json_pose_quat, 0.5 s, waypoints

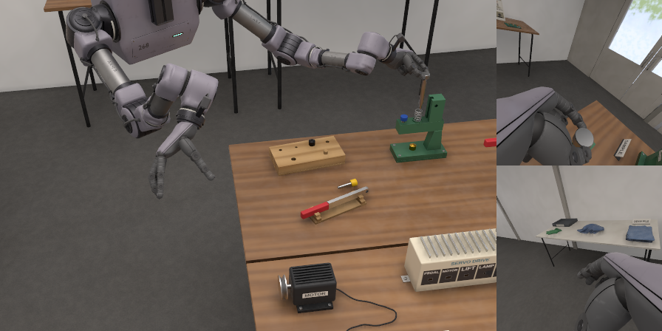R 722 -307 497, 69 -13 -71, -27 -96 -9, 96, tips 15 -12 123, 26 105 124, 5 106 125, -16 106 122, -40 102 103. L 560 698 331, 74 30 -60, 48 -86 16, 10, tips 14 -31 123, 22 -67 125, 5 -45 63, -12 -43 55, -28 -40 51. Base. Camera 1626 -756 1330, -65 44 -62, 59 81 -4
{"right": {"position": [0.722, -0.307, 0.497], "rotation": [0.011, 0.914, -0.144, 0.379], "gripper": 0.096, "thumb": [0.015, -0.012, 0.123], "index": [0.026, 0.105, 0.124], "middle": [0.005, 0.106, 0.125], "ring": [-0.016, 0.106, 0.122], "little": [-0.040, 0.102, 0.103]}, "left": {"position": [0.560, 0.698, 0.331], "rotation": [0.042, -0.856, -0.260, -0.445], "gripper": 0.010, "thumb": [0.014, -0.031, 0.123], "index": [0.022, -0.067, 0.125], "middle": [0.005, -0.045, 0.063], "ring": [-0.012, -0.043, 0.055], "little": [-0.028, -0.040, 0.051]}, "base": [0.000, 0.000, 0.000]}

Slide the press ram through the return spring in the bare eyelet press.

{"right": {"position": [0.722, -0.308, 0.497], "rotation": [0.012, 0.915, -0.147, 0.375]}, "left": {"position": [0.558, 0.698, 0.315], "rotation": [0.045, -0.854, -0.259, -0.448], "gripper": 0.000, "thumb": [0.025, -0.071, 0.102], "index": [0.019, -0.017, 0.093], "ring": [-0.012, -0.042, 0.056], "little": [-0.027, -0.040, 0.051]}}
